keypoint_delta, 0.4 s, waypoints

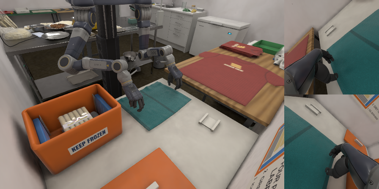R -8 545 579, 2 100 -2, 67 -2 -74, 43, tips 15 18 124, 24 76 126, 6 76 125, -10 40 67, -21 39 60. L 240 551 802, 1 100 -1, -67 2 75, 44, tips 15 -18 125, 24 -76 125, 6 -76 125, -10 -40 66, -21 -39 60. Base. Camera 597, 3 62 78, 100 -5 0

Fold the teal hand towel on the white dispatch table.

R493533498504501496498501503t500500500i500500500m500500500r500499499l500500500 L492528499500501499501501500t500500500i500500500m500500500r500500499l501500500 B500500500
